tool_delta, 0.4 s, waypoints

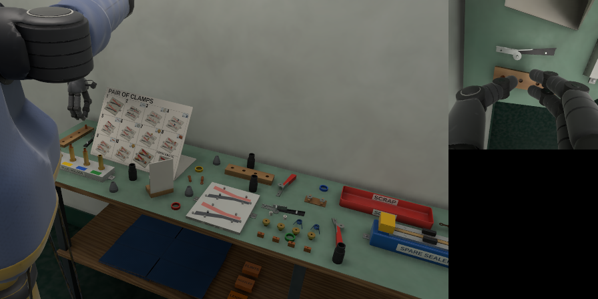R -609 752 1581, 4 99 -10, -23 -9 -97, 18, tips 0 -21 177, 15 19 178, -15 19 178. Base. Camera 863, 3 49 87, 100 -6 0

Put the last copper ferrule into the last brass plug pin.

R468451521502500498499i500500500m500500501 B500500500
